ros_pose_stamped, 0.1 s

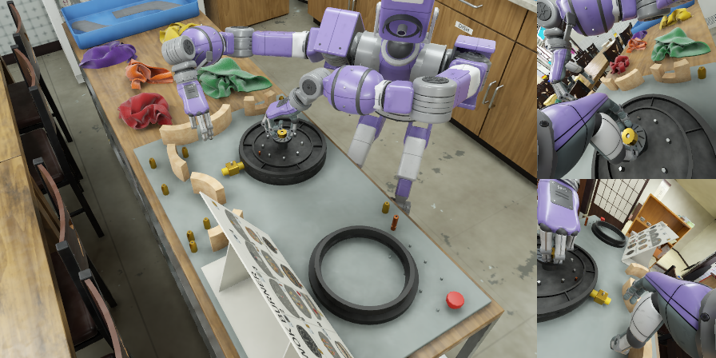R 481 -452 144, 0 0 -100, 71 71 0, 68, tips 15 5 124, 24 88 126, 6 88 125, -10 40 66. L 369 -255 103, 0 2 -100, -13 99 2, 36, tips 15 -21 124, 24 -71 126, 6 -73 125, -10 -40 62. Base. Camera 1281 175 967, -61 -32 -73, -43 90 -4
right_pose: {position: {x: 0.4812, y: -0.4517, z: 0.1440}, orientation: {x: -0.383, y: -0.924, z: 0.001, w: 0.001}}
right_gripper: {position: 0.0678}
right_thumb: {thumb_x: 0.0149, thumb_y: 0.0052, thumb_z: 0.1242}
right_index: {index_x: 0.0235, index_y: 0.0881, index_z: 0.1257}
right_middle: {middle_x: 0.0064, middle_y: 0.0879, middle_z: 0.1248}
right_ring: {ring_x: -0.0103, ring_y: 0.0403, ring_z: 0.0655}
left_pose: {position: {x: 0.3686, y: -0.2554, z: 0.1029}, orientation: {x: -0.063, y: 0.998, z: 0.011, w: 0.001}}
left_gripper: {position: 0.0357}
left_thumb: {thumb_x: 0.0154, thumb_y: -0.0213, thumb_z: 0.1244}
left_index: {index_x: 0.0237, index_y: -0.0712, index_z: 0.1258}
left_middle: {middle_x: 0.0060, middle_y: -0.0728, middle_z: 0.1249}
left_ring: {ring_x: -0.0100, ring_y: -0.0403, ring_z: 0.0624}
base: {forward: 0.0000, left: 0.0000, turn_left: 0.000}

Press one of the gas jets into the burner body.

right_pose: {position: {x: 0.4814, y: -0.4517, z: 0.1436}, orientation: {x: -0.383, y: -0.924, z: 0.001, w: 0.001}}
right_gripper: {position: 0.0679}
right_thumb: {thumb_x: 0.0150, thumb_y: 0.0059, thumb_z: 0.1242}
right_index: {index_x: 0.0235, index_y: 0.0883, index_z: 0.1257}
right_middle: {middle_x: 0.0063, middle_y: 0.0876, middle_z: 0.1248}
right_ring: {ring_x: -0.0104, ring_y: 0.0406, ring_z: 0.0649}
left_pose: {position: {x: 0.3686, y: -0.2555, z: 0.1028}, orientation: {x: -0.239, y: 0.971, z: 0.007, w: 0.000}}
left_gripper: {position: 0.0318}
left_thumb: {thumb_x: 0.0154, thumb_y: -0.0254, thumb_z: 0.1244}
left_index: {index_x: 0.0237, index_y: -0.0672, index_z: 0.1258}
left_middle: {middle_x: 0.0060, middle_y: -0.0716, middle_z: 0.1253}
left_ring: {ring_x: -0.0100, ring_y: -0.0403, ring_z: 0.0664}
